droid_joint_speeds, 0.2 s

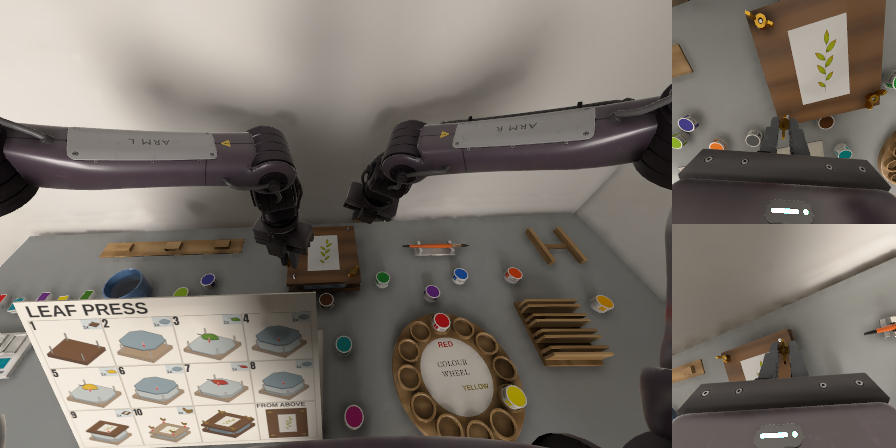R joints 115 29 -125 99 -48 -2 -2, 590 -93 129, 41 15 -90, -24 -93 -27, 14. L joints 109 23 -114 99 -71 15 145, 476 81 110, 0 1 -100, -34 -94 0, 14. Torso joints 690. Base. Camera 136 -5 600, 67 -4 -74, -6 -100 0

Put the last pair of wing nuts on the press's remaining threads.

[0.07, -0.47, -0.25, -0.50, 0.01, 0.69, -1.94, 1.00, -0.04, -0.04, 0.01, -0.01, 0.02, -0.01, 0.09, 1.00, 0.001, 0.000, 0.000, 0.00]
